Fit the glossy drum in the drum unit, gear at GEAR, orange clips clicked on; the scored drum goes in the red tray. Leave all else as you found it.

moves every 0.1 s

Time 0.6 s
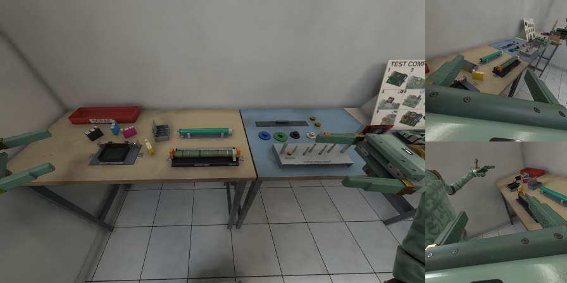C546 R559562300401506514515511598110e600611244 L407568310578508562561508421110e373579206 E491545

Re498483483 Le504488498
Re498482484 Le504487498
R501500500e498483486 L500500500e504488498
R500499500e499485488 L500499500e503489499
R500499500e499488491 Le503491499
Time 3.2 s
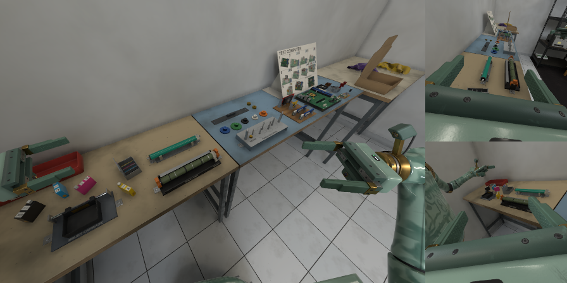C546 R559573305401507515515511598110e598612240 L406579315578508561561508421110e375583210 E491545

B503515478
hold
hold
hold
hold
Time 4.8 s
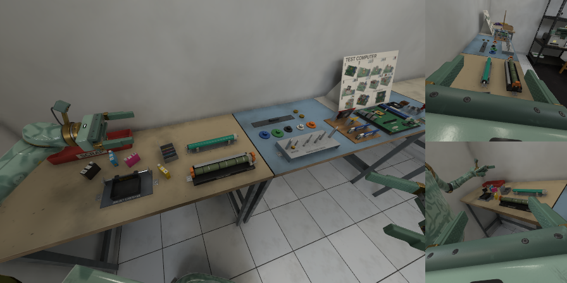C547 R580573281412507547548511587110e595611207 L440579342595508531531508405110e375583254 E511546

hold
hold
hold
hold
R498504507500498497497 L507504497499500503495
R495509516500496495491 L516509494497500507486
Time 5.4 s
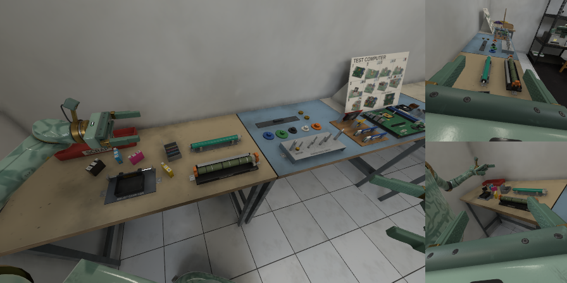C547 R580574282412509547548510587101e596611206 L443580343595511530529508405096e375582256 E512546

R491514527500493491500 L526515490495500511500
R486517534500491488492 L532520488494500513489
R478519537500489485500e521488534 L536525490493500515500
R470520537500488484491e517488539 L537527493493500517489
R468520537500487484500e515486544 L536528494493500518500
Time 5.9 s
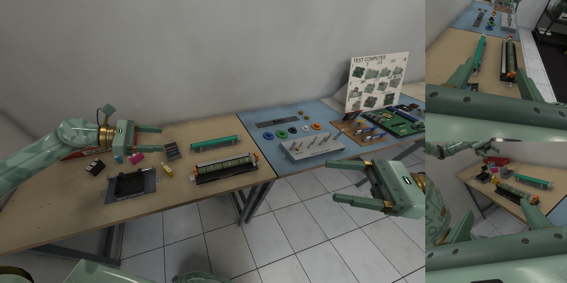C547 R571582297409527532533502594084e605606220 L459590338590535527527504404074e372573262 E512546

R470521538501486484493e513484548 L536527492493499517489e507493530
R472521540501486485500e508481552 L539525487493499517500e514506529
R474521541500486485492e503478555 L540523482493499517492e520514530
R475521541500485486500e497476557 L536518479494499516500
R475521541500485486492e491474558 L530514479495499514497
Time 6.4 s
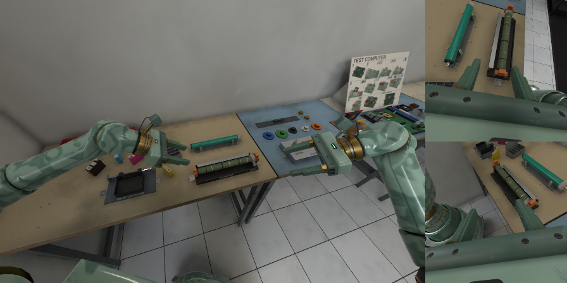C547 R556594318414550507506496600069e608595248 L479603331575562522527501404055e379576276 E512546

R475520541500484486500e484471558 L521510484496500510500
R475519541500484487494 L514506488497500507500
R477518538500485489500 L507503493
R480516533500487490497
R485511524500491492500
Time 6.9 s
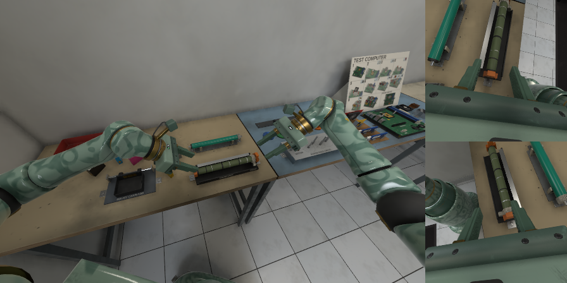C547 R543604339429568483476499597052e597579275 L485606326568571520528500404052e385579282 E512546

R490507516500494495500
R495503508501497497500
hold
hold
hold
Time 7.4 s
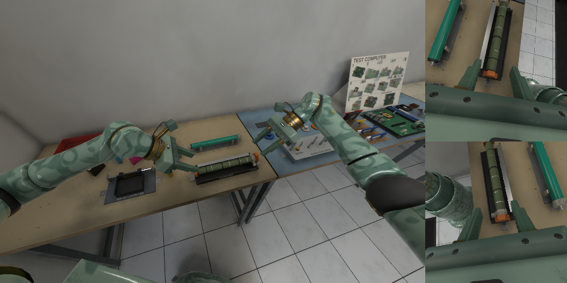C547 R542606342432571480472500596052e592574281 L485606326568571520528500404052e384579282 E512546

R500507502500500501487 L501507501500500500487
R500515503500500501480 L502515503500500500480
R500521503 L502521503
R500521501 L501521503
R500517500 L500518501
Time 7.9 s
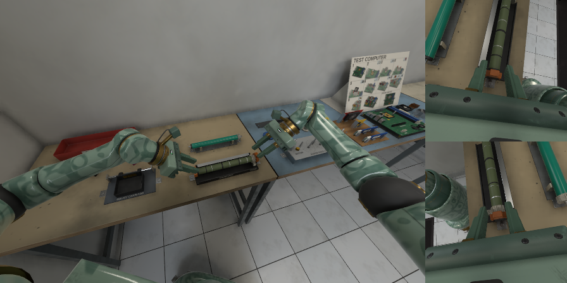C547 R542614343432570480472500596032e589576281 L486614327568571519528500404032e386582281 E512546

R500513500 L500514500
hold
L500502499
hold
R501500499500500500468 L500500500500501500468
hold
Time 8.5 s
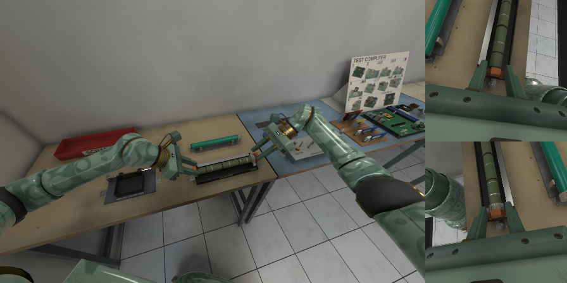C547 R542617343432570480472500596024e588576282 L486617327568571519527500404030e386584280 E512546

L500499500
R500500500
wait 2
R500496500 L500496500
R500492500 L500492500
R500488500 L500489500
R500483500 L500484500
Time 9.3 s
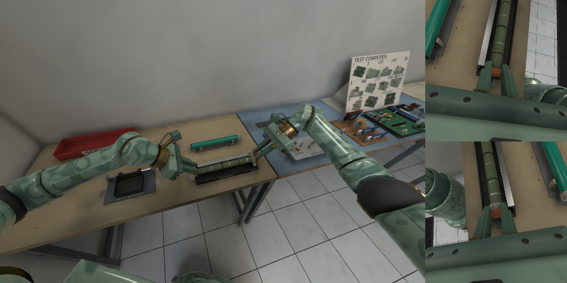C547 R542615342432570480472500596017e589576281 L486615326568571518527499404017e386583280 E512546

R500480500 L499485499
R502480501 L500485500
R511479503 L500485500
R521480505 L500486499
R528484507 L500491498
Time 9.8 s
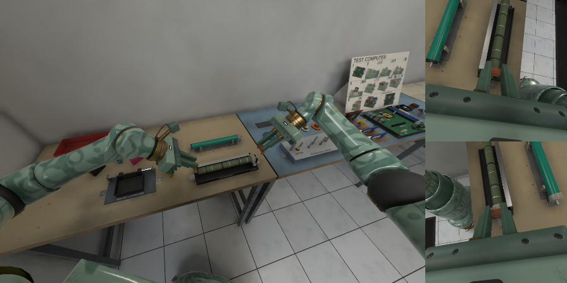C547 R545606344432570480472500596017e592570283 L486609327568571519527500404017e386580283 E512546

R530489509
R525493507
R518495505 L500500500
R509498502
hold
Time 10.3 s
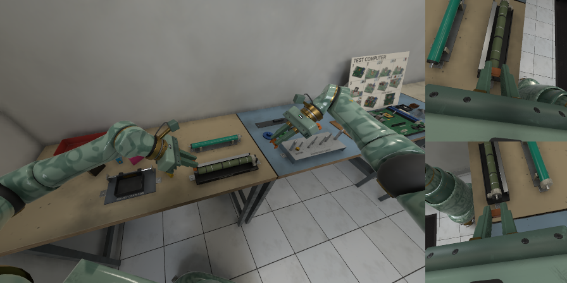C547 R557602347432570480472500596017e592562286 L486607327568571519527500404017e386580283 E512546

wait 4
L500499499
hold
hold
hold
L504499508
L510499518
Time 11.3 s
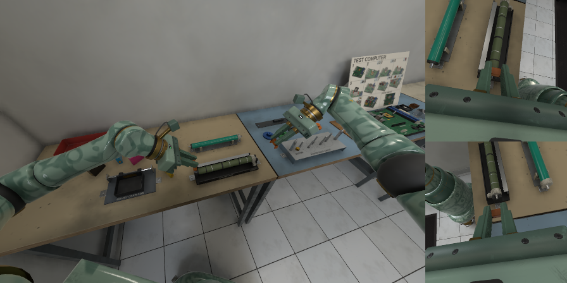C547 R557602347432570480472500596017e592562286 L487607328568571519527500404017e386580284 E512546

L517499529
L521500537
L523504541
L523512540
L516524528
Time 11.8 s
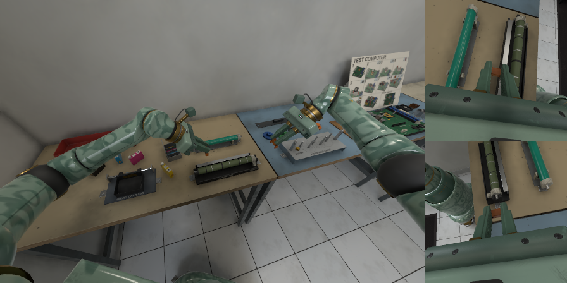C547 R557602347432570480472500596017e592562285 L497609346568571518526499404017e401584296 E512546

L507533513501499500500
L501531503
R500498499 L499523500
L500515500
L500512499500500500515
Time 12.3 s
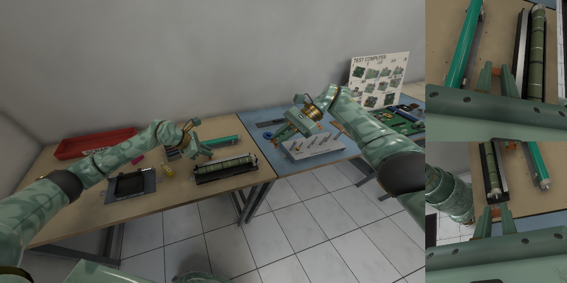C547 R557602347432570480472500596017e592562285 L499623350568571519527500404017e405589294 E512546

hold
hold
hold
L500500500
hold
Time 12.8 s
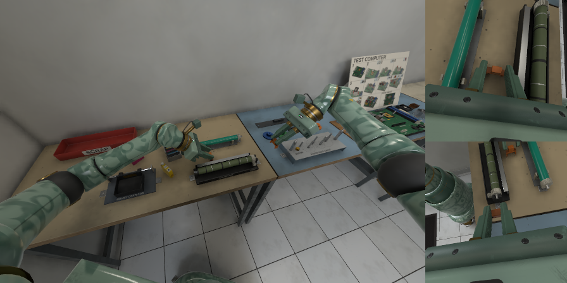C547 R557602347432570480472500596017e592562286 L499625350568571519527500404032e405590294 E512546

hold
L500499499
hold
L500498499
L500490499
L500480499
L503471497
L508469492501500502506
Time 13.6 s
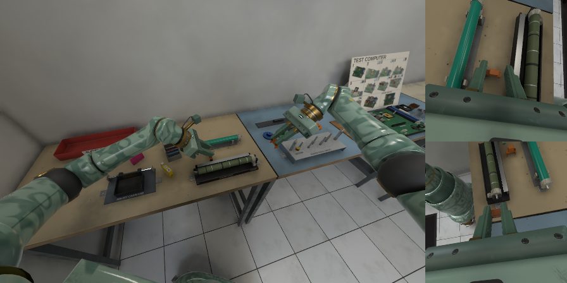C547 R557602347432570480472500596017e592562286 L499619349568571519527500404032e405587295 E512546

L518478485504500507500
L526489478507499512504
L531495474508499513500e528498517
L530497475508499512500
L524499480506499510500
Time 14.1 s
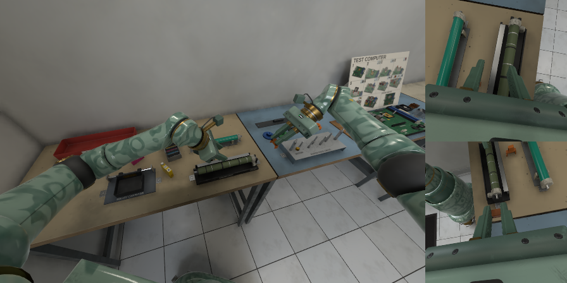C547 R557602347432570480472500596017e592562286 L510611340556578527527514405042e414584303 E512546

L516499486504499507500e518491512
L508499492e509492507
L502499497501500501503
hold
hold
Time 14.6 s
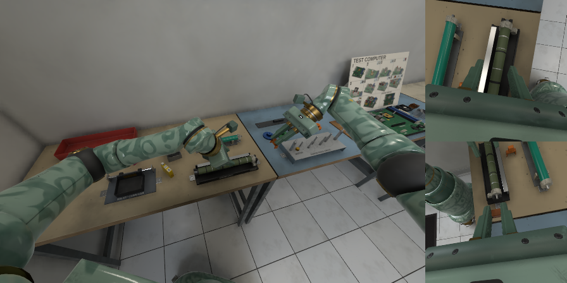C547 R557602347432570480472500596017e592562286 L516611335549581532527521406045e420582307 E512546

hold
hold
L500507499500501500494
L500515500499501500491
L500521500
L500521500
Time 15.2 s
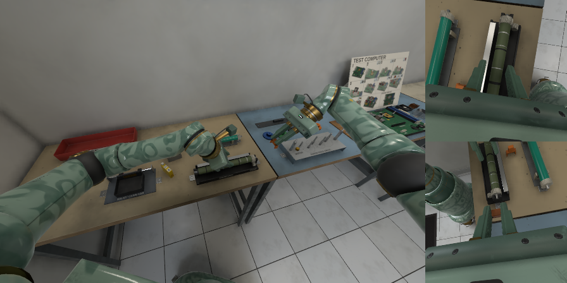C547 R557602347432570480472500596017e592562286 L516616336549581531526520406036e419584305 E512546

L500518499
L500513499
L500507499
hold
hold
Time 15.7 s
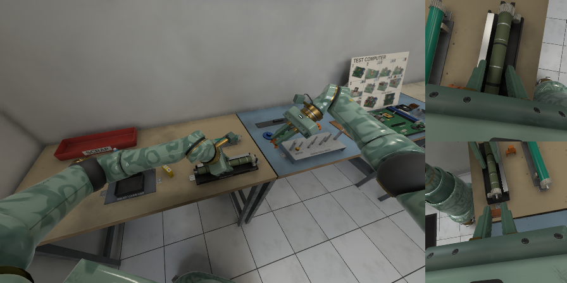C547 R557602347432570480472500596017e592562286 L516623335549581531526520406036e419587303 E512546

L499499500500500500464
hold
hold
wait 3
L500493499
L500485499
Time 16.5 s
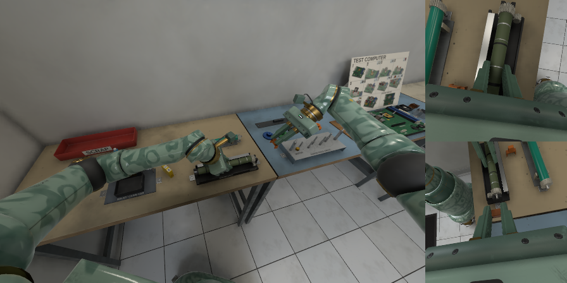C547 R557602347432570480472500596017e592562286 L516622335549581531526520406023e419587303 E512546

L500479499
L499476499
L495470501
L488465502
L471474506500499500500
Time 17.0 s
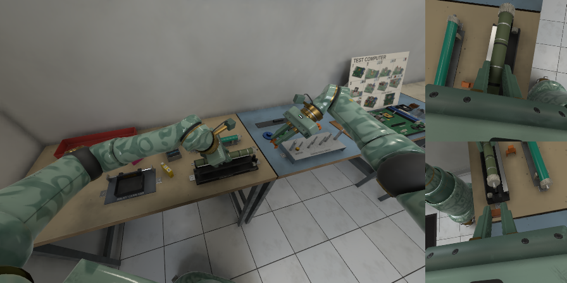C547 R557602347432570480472500596017e592562286 L514608336549581531526520406023e417580307 E512546

L456488510500498500500
L447497513
L446499512500498500500
L446499512500498500500
L447499512500498500500
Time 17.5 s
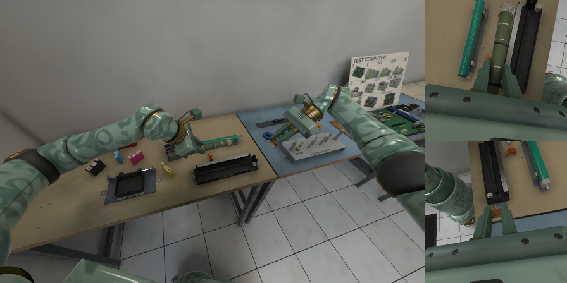C547 R557602347432570480472500596017e592562286 L491605341549581532529520406023e396574298 E512546

L446500513500498500500
L446500513500498500500
L447499512500498500500
L447499512500498500500
L446499513500498500500
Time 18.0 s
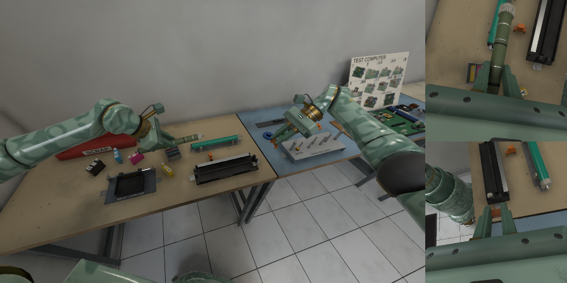C547 R557602347432570480472500596017e592562286 L461605349548581534532520407023e379565284 E512546

L446500513500498500500
L447500512500498500500
L447499512500498500500
L447499512500498500500
L447499513500498501500
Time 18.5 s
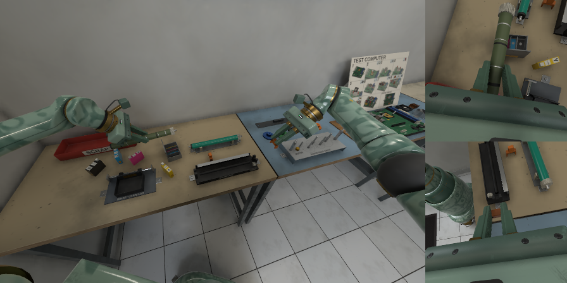C547 R557602347432570480472500596017e592562286 L433605355547581535535519408023e370555274 E512546

L446499513500498501500
L446499512500498500500
L447499512500498500500
L447500512500498500500
L447500513500498500500
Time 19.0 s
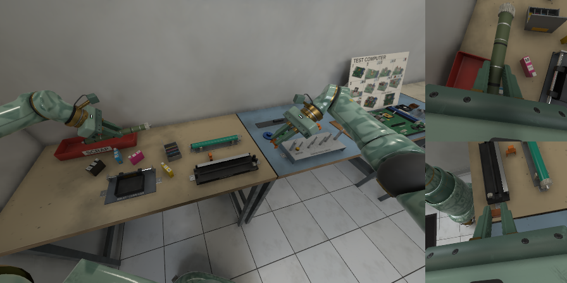C547 R557602347432570480472500596017e592562286 L408605361546581536538519410023e369551271 E512546

L447499513500498500500
L447499513500498501500
L448501513501498501500
L461512509501498501500
L475522506
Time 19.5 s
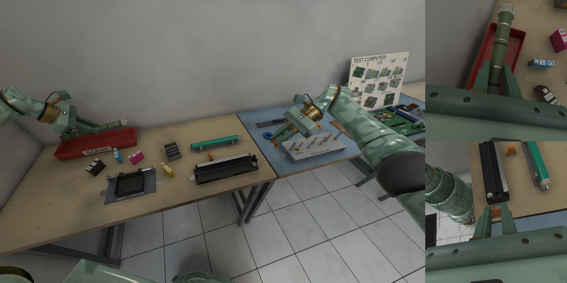C547 R558602347432570480472500596017e592562286 L379607368545581538541519411023e372556277 E512546

L489523503
L497518501
L500510499
L500503499
hold
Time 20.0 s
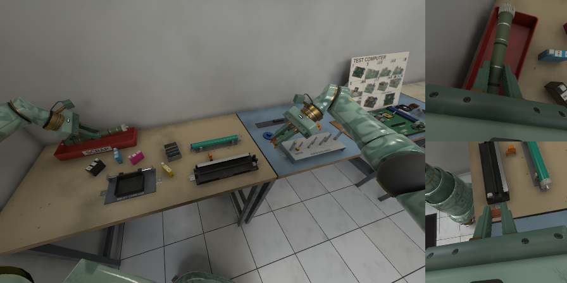C547 R557602347432570480472500596017e592562286 L376615369544581538541520411023e374560279 E512546

hold
L500507500
L500515500
L500521501
L500521501500501500500
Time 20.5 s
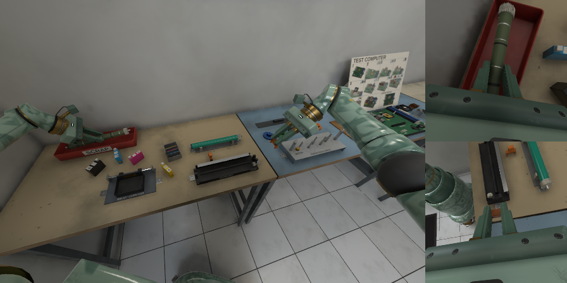C547 R557602347432570480472500596017e592562286 L376621369544581538541519411023e376562281 E512546

L500518500
L500513499
L500510499
L500508500500500500513
L500505500
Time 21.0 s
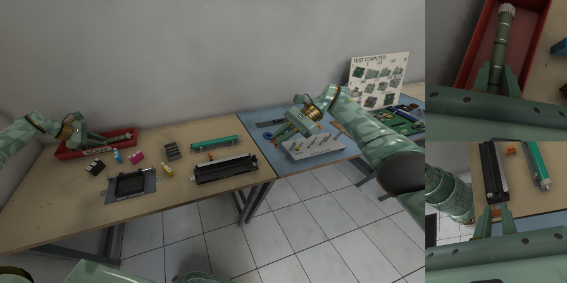C547 R557602347432570480472500596017e592562286 L376628369544581538540519411035e378566283 E512546

hold
hold
hold
hold
L500491499
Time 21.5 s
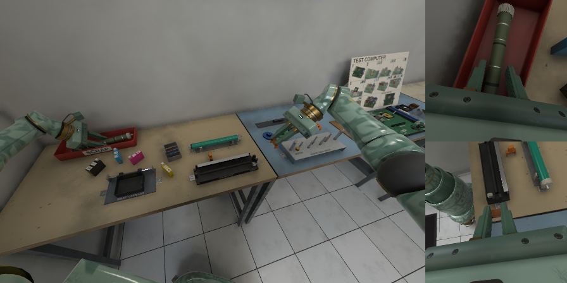C547 R557602347432570480472500596017e592562286 L376628369544581538541519411035e378566283 E512546

L500481499
L500467499
L503459499
L515457499
L529463499500501499503
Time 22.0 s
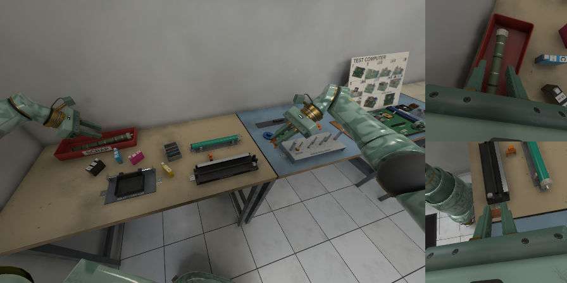C547 R557602347432570480472500596017e592562286 L380610369544581538541519411036e374558279 E512546

L543477499500502499500
L551491500500502499500
L555499500500502499500
L555500499501502499500
L555500499501502499500
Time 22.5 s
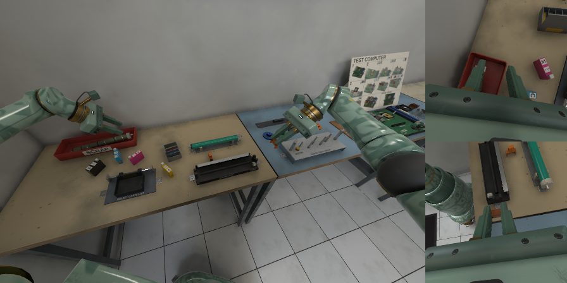C547 R557602347432570480472500596017e592562286 L406607369546581537538520410039e372557277 E512546

L555500499500502499500
L556500500500503499503
L555501499
L555500499501502499500
L555500499501502499500
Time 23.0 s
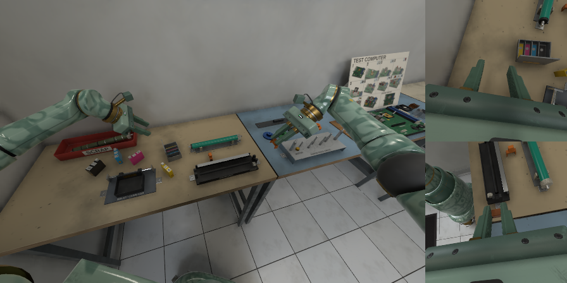C547 R557602347432570480472500596017e592562286 L435607369548580536535520408042e377563283 E512546

L555500500
L555501500500502500500
L554500500500502500500
L554500499501502499503
L554500499501502499500
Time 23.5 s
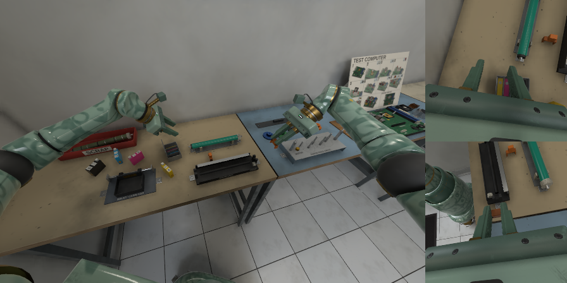C547 R557602347432570480472500596017e592562286 L464608369550579535532520407045e388570294 E512546

L555500499501502499503
L555500499500502499500
L555501499500502499500
L554500500501502500500
L553500500501502500500
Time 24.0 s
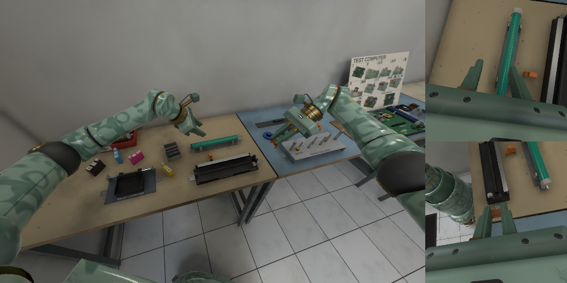C547 R557602347432570480472500596017e592562286 L492608369552579533528521406046e406574305 E512546

L548501499
L540503499500501499500
L524508499
L509512499
L501509499
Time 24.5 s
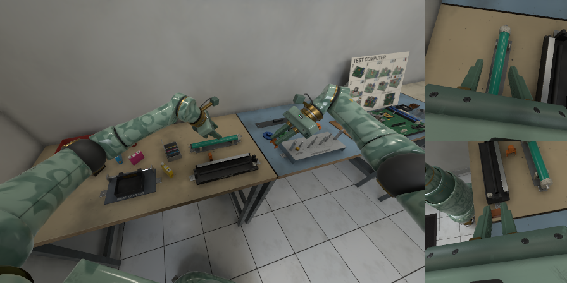C547 R557602347432570480472500596017e592562286 L506611369553578532527520406046e419577309 E512546

hold
hold
L499508500501501500495
L498518500501501500490
L498524499
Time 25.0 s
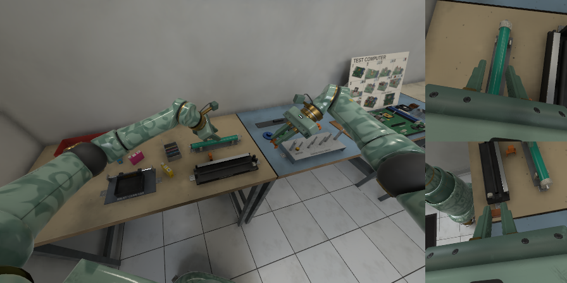C547 R557602347432570480472500596017e592562286 L506617369553578532526521406036e419579308 E512546

L499524499500501500500
L500520499
L500514500
L499508500
hold
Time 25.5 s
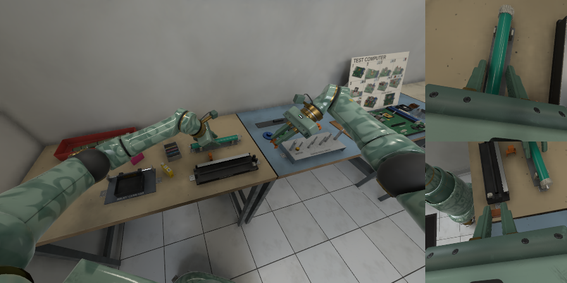C547 R557602347432570480472500596017e592562286 L506625369554578532525521406036e420583306 E512546

hold
L500499499
L500499499500500500464
hold
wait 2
L500498500
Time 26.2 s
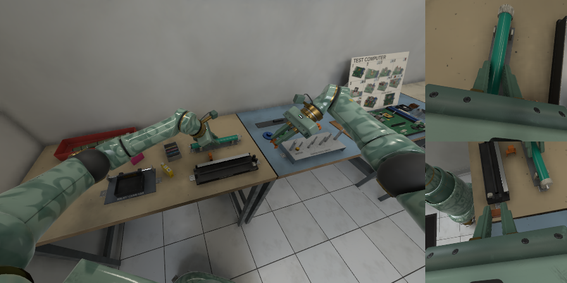C547 R557602347432570480472500596017e592562286 L506625369554578532526521406022e420583306 E512546

L500492500
L500485500
L500479500e498494503
L501476497
L503473488500500501500
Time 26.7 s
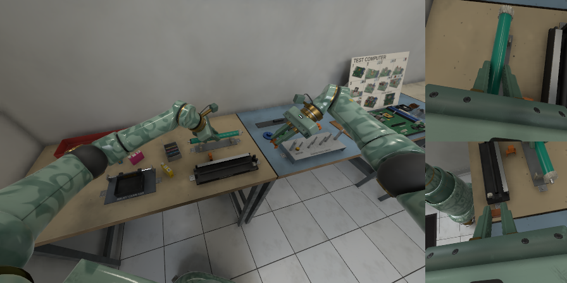C547 R557602347432570480472500596017e592562286 L506616369554578532526521406022e419580307 E512546

L506473477
L510483463499500502500
L513493454499500503500
L514499450499500503500
L514501450499500503500
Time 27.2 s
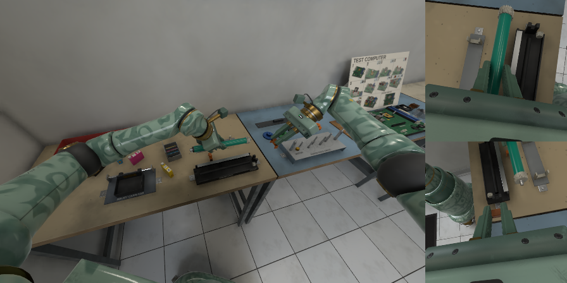C547 R557602347432570480472500596017e592562286 L512610348550580532525521406022e417578308 E512546

L513502455499501502500
L511503463499501502500
L507507478
L503511490
L500509497
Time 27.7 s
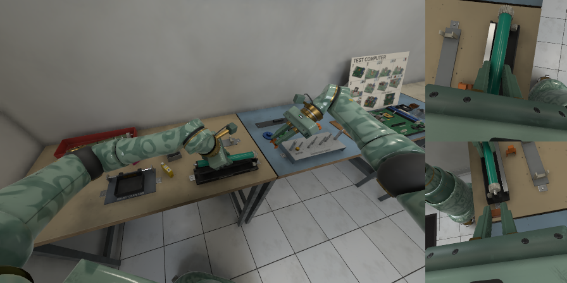C547 R557602347432570480472500596017e592562286 L516614335549582530524521405022e419581307 E512546

hold
hold
hold
L498502500500499500500
L496504500
L497507499
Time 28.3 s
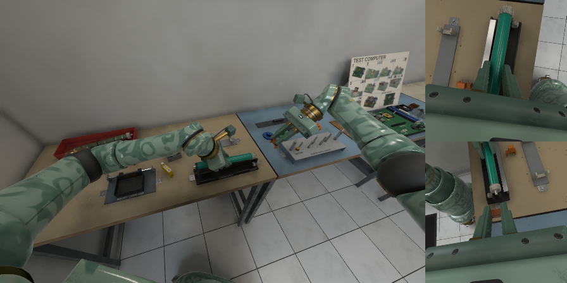C547 R557602347432570480472500596017e592562286 L515616335548582531525521405022e418582306 E512546

L499507499
L500507500
L500504500
L502503500
L503502500
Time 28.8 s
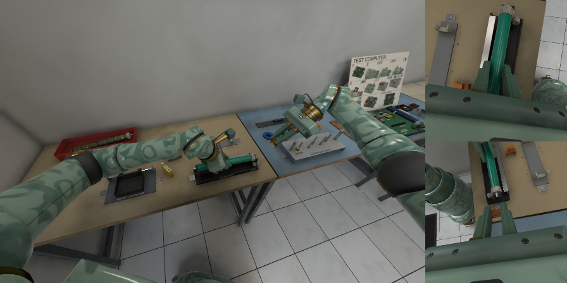C547 R557602347432570480472500596017e592562286 L515619335548582531525521405022e418583305 E512546

L502503500500500499500
L500504500501499497500
L499505500501499496500
L499506500501499497500
L499506500501500498500
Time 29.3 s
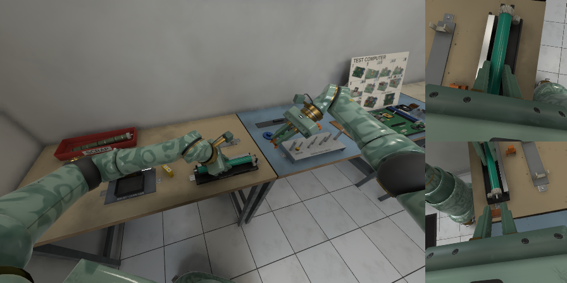C547 R557602347432570480472500596017e592562286 L516622335552579532526521406022e417586303 E512546

L499505500501500498500
L498503500
L499503500
hold
hold
L499502500500499501513
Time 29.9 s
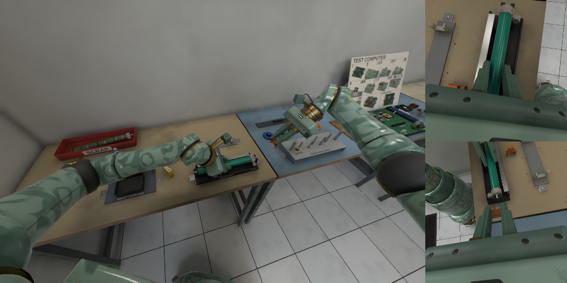C547 R557602347432570480472500596017e592562286 L515622335554578532526521406022e416587302 E512546

hold
hold
hold
L500497500499500500500
L500489500
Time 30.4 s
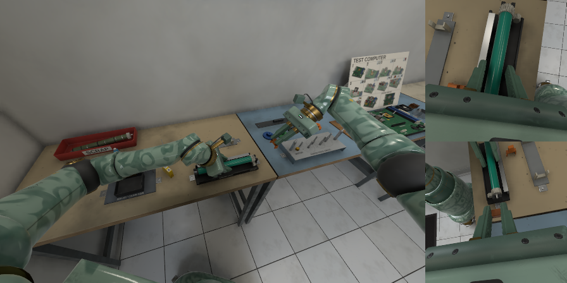C547 R557602347432570480472500596017e592562286 L515623335553578532527521406035e416587302 E512546

L500481500
L499475500
L495478504499500499503
L489486510497501496500
L482495516495501493505
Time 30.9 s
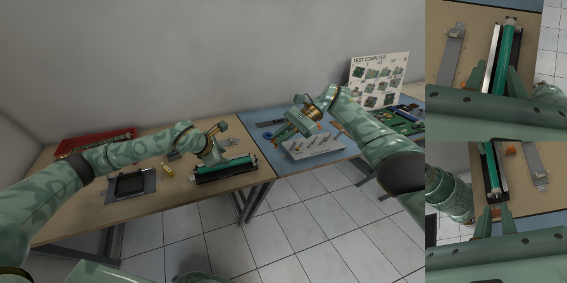C547 R557602347432570480472500596017e592562286 L512613338556577529527517405044e413583304 E512546

L475500521493501492500e478503487
L473501523492501491503
L474500522493501491500
L480500518495500492500
L487503512497500495500
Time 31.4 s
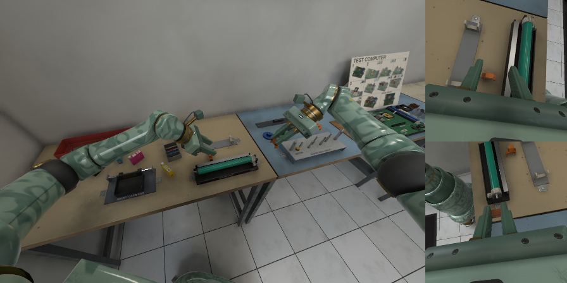C547 R557602347432570480472500596017e592562286 L500614349567571520527501404047e404583298 E512546

L493503506498500498500
L497502502
hold
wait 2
L501507499500500500491
L502514498500500500487
